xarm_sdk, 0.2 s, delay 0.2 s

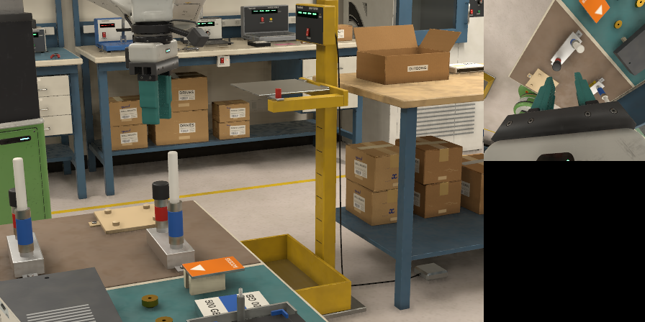R 941 -78 1108, 0 0 -100, 59 -80 0, 40. Base. Camera 2048 -702 1345, -79 57 -25, 59 81 -2
arm.set_servo_cartesian([940.8, -77.6, 1108.0, -179.9, 0.0, 36.4])
arm.set_gripper_position(362)
base.move(0.0, 0.0, 0.0)

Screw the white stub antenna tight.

finish()
